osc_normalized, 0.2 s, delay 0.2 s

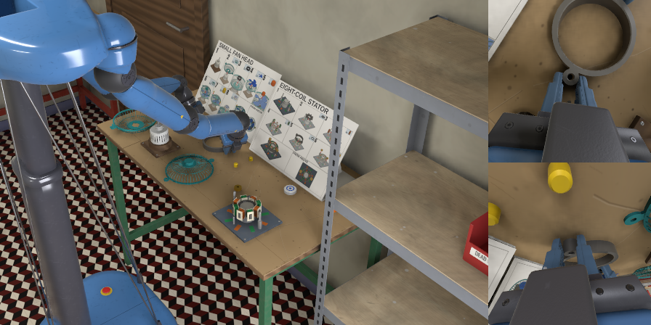R 631 17 19, 14 48 -86, -96 29 0, 23. L 622 182 20, 20 -46 -87, -92 -39 0, 23. Base. Camera -590 -1649 1403, 50 65 -57, 79 -61 0

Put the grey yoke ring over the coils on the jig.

[0.001, 0.000, 0.136, 0.000, 0.000, 0.000, 1.00, 0.001, 0.000, 0.134, 0.000, 0.000, 0.000, 0.99, 0.000, 0.000, 0.000]
